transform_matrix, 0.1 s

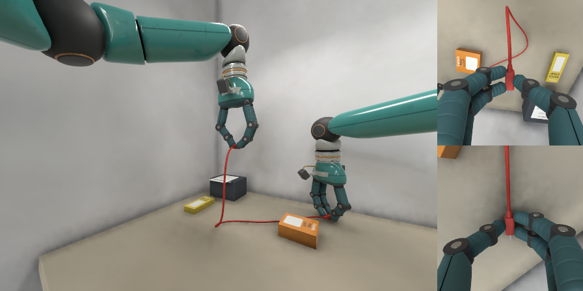R 642 -253 872, 5 -7 -100, 98 22 3, 9, tips 0 -14 146, 12 13 147, -12 12 148. L 557 10 1070, 6 -3 -100, 38 92 0, 6, tips 0 11 145, 12 -12 146, -12 -11 146. Base. Head 7 0. Camera 195 10 1063, 99 12 0, 12 -99 0
right matrix: -0.213 0.976 0.048 0.642 0.974 0.215 -0.066 -0.253 -0.075 0.032 -0.997 0.872; gripper: 0.009; thumb: 0.000 -0.014 0.146; index: 0.012 0.013 0.147; middle: -0.012 0.012 0.148
left matrix: -0.923 0.381 0.057 0.557 0.380 0.925 -0.026 0.010 -0.063 -0.002 -0.998 1.070; gripper: 0.006; thumb: 0.000 0.011 0.145; index: 0.012 -0.012 0.146; middle: -0.012 -0.011 0.146
base: 0.000 0.000 0.000
head: 0.119 0.001

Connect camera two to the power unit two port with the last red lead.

right matrix: -0.216 0.975 0.049 0.640 0.973 0.219 -0.066 -0.251 -0.075 0.034 -0.997 0.896; gripper: 0.000; thumb: 0.000 -0.005 0.142; index: 0.012 0.006 0.144; middle: -0.012 0.006 0.144
left matrix: -0.940 0.335 0.064 0.547 0.334 0.942 -0.022 0.016 -0.068 0.000 -0.998 1.079; gripper: 0.000; thumb: 0.000 -0.007 0.136; index: 0.012 0.003 0.139; middle: -0.012 0.006 0.137
